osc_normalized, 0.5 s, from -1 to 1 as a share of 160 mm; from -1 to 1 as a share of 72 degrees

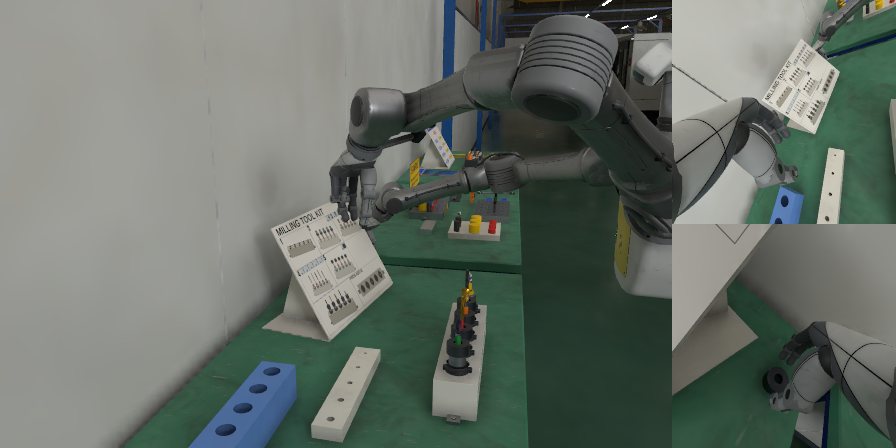R 845 -408 39, 0 0 -100, 98 20 0, 56, tips 13 15 134, 25 87 136, 6 87 135, -11 43 71. L 610 257 353, 0 0 -100, -73 68 0, 45, tips 14 -20 134, 26 -81 136, 7 -81 135, -11 -43 71. Base. Camera 239 1289 627, 36 -90 -25, -93 -37 -2

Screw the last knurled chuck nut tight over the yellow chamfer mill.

[-0.006, -0.019, -0.127, 0.000, 0.000, 0.000, -0.07, 0.000, 0.000, 0.000, 0.000, 0.000, 0.000, 0.000, 0.000, 0.000, 0.000, 0.000, 0.000, 0.000, -0.002, 0.000, 0.000, 0.000, 0.000, 0.13, 0.000, 0.000, 0.000, 0.000, 0.000, 0.000, 0.000, 0.000, 0.000, 0.000, 0.000, 0.000, 0.000, 0.000, 0.000]
